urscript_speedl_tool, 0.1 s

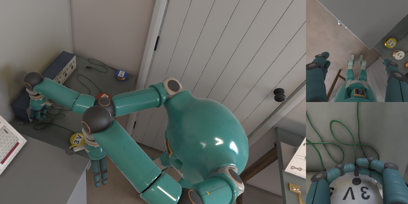R -329 954 645, 0 100 0, -26 0 -97, 4, tips 0 -13 128, 12 6 130, -12 9 131. L -40 713 330, 0 100 0, -39 0 92, 126, tips 0 75 145, 12 -74 147, -12 -74 147. Base. Camera 986, 16 75 65, 98 -21 0

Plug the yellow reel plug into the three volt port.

speedl(in_tool([-0.026, -0.002, -0.002, 0.00, 0.00, 0.00]), a=5) # right
rq_move(255) # right
set_thumb([0.000, 0.000, 0.000]) # right
set_index([0.000, 0.000, 0.000]) # right
set_middle([0.000, 0.000, 0.000]) # right
speedl(in_tool([0.000, 0.000, 0.000, 0.00, 0.00, 0.00]), a=5) # left
rq_move(0) # left
set_thumb([0.000, 0.000, 0.000]) # left
set_index([0.000, 0.000, 0.000]) # left
set_middle([0.000, 0.000, 0.000]) # left
set_base([0.000, 0.000, 0.00])
